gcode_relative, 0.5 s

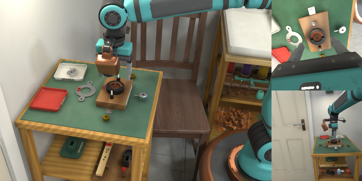R 676 11 932, 0 0 -100, -99 14 0, 85. Camera 592 865 1523, 1 -79 -61, -100 -4 3

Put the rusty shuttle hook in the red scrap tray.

G91 G1 X-0.5 Y0.7 Z-12.1 A0.0 B0.0 C0.0 S45.1
